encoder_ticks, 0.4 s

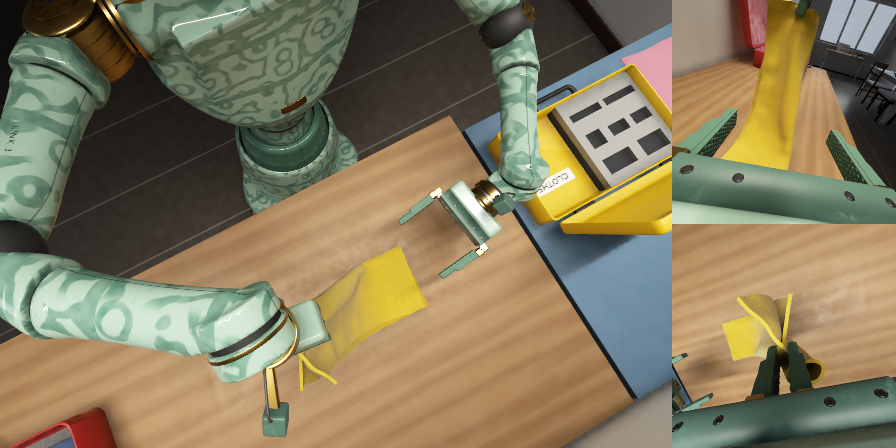R joints 108 39 -88 90 126 -109 -85, 564 -206 312, 20 3 -98, -15 -99 -6, 12. L joints 53 35 -55 80 147 -61 114, 541 59 182, 8 -98 -20, -100 -9 0, 110. Torso joints 322. Base. Camera 545 -128 874, -17 10 -98, 51 86 -1
3278,2496,1045,3074,3477,804,1083,12,2652,2451,1426,2960,3723,1357,3347,110,322,0,0,2048

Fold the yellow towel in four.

3365,2525,1032,3100,3517,768,1219,6,2652,2451,1425,2960,3723,1357,3348,110,322,0,0,2048
